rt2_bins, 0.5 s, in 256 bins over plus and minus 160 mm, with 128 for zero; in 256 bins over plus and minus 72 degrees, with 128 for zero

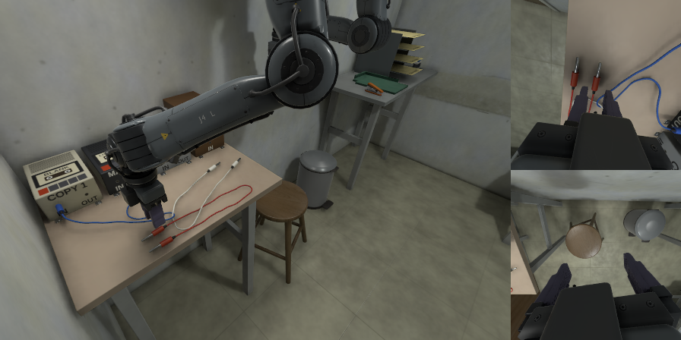R 302 -319 219, 0 0 -100, 0 -100 0, 94. L 195 436 58, 0 0 -100, 99 -17 0, 28. Base. Camera -238 646 533, 44 -66 -61, -82 -57 3

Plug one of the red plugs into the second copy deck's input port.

0 128 128 128 128 128 128 0 128 128 97 128 128 126 202 128 128 128
